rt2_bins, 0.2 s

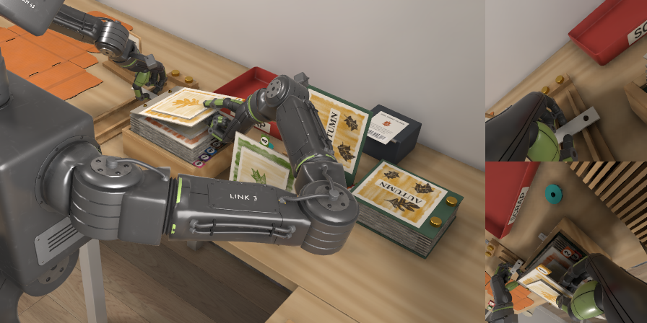R 468 -65 929, -2 100 -7, 0 -7 -100, 2, tips 15 36 124, 24 53 125, 6 52 125, -10 40 61, -21 40 55. L 575 207 795, 0 0 -100, -100 0 0, 9, tips 17 -30 107, 18 -62 108, 6 -45 63, -10 -42 56, -22 -42 51. Base. Camera -381 -715 1632, 66 43 -62, 59 -80 7

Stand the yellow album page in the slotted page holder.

0 126 128 131 130 128 128 255 128 128 128 128 128 128 128 128 128 128 128 127 127 128 127 128 128 128 128 128 128 255 128 128 128 128 128 128 128 128 128 128 128 128 128 128 128 128 128 128
